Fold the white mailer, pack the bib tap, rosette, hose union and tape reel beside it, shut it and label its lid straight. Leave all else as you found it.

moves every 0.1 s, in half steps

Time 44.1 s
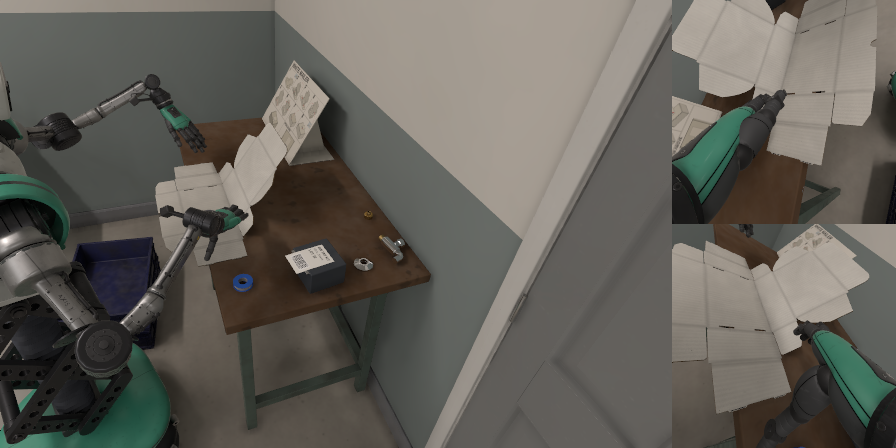C539 R435703478496598519525483595096t515464606i521630607m504630608r488631604l469625583e404682369 L373698595491599505412490547030t558397575i527358598m504347602r482355597l461380589e295673559

Lt508585538i495510508m500517506r504509505l504497497
Lt465600531i496509507m500517503r504509505l506496495
Lt435587509i498506504m500509500r503510504l506495494
Lt448551495m500505499
Lt470526489
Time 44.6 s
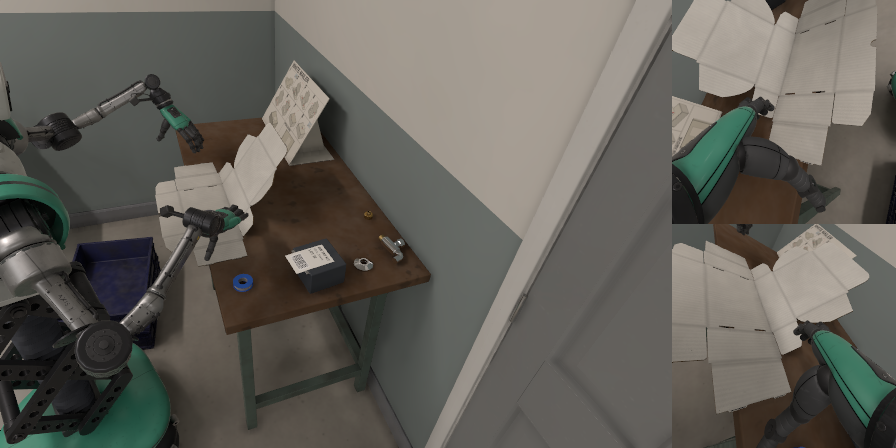C539 R435703478496598519525483595096t515464606i521630607m504630608r488631604l469625583e404682369 L373698595491599505412490547096t526526614i521370607m504368608r487368605l468377585e295673559

Lt489510493
Lt497505495
Lt496502497
Lt499501499 B499501496
B495505484
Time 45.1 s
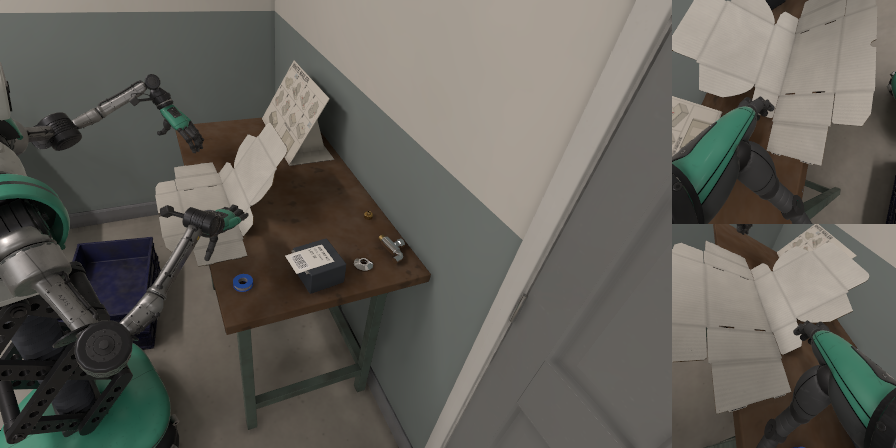C539 R435703478496598519526483595096t515464606i521630607m504630608r488631604l469625583e404682369 L373698595491599505412490547096t515536607i521370607m504370608r487369605l470377585e295673559

B490510466
B486515448
L495496498500500500500 B483518436
B482520430
B482520430
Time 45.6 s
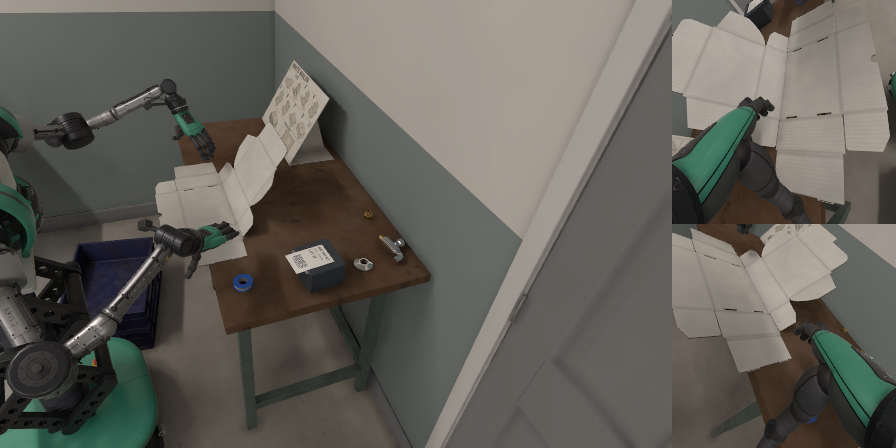C539 R429703457499598520542483589096t515464606i521630607m504630608r488631604l469625583e379682355 L389697583492599506422490562096t515537607i521370607m504370608r487369605l470376585e306673562

B483518435
B486515446
B490511462
B495506481
hold
